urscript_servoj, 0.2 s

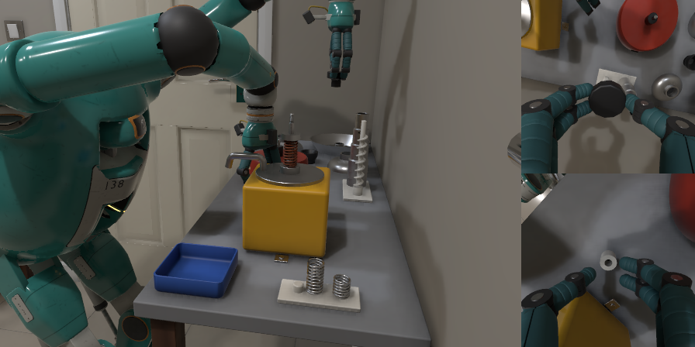R joints 131 24 -92 92 104 -74 30, 417 108 57, 1 -1 -100, 46 89 0, 26, tips 0 -23 145, 12 21 146, -12 21 146. L joints 156 65 -115 75 -53 95 142, 556 239 304, 0 0 -100, -32 95 0, 34, tips 0 26 145, 12 -25 146, -12 -25 146. Torso joints 385. Camera 690 -731 368, -29 91 -31, 95 31 1
servoj([2.2794, 0.4197, -1.6050, 1.5982, 1.8230, -1.2985, 0.5181]) # right
rq_move(201) # right
set_thumb([0.000, -0.023, 0.145]) # right
set_index([0.012, 0.021, 0.146]) # right
set_middle([-0.012, 0.021, 0.146]) # right
servoj([2.7229, 1.1387, -2.0001, 1.3033, -0.9297, 1.6613, 2.4771]) # left
rq_move(187) # left
set_thumb([0.000, 0.026, 0.145]) # left
set_index([0.012, -0.025, 0.146]) # left
set_middle([-0.012, -0.025, 0.146]) # left
set_torso([0.385])

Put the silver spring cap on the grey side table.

servoj([2.3499, 0.4528, -1.5497, 1.5811, 1.9017, -1.3731, 0.4783]) # right
rq_move(169) # right
set_thumb([0.000, -0.031, 0.145]) # right
set_index([0.012, 0.029, 0.146]) # right
set_middle([-0.012, 0.030, 0.146]) # right
servoj([2.7216, 1.1383, -2.0006, 1.3034, -0.9297, 1.6606, 2.4769]) # left
rq_move(217) # left
set_thumb([0.000, 0.003, 0.136]) # left
set_index([0.012, -0.007, 0.141]) # left
set_middle([-0.012, -0.007, 0.141]) # left
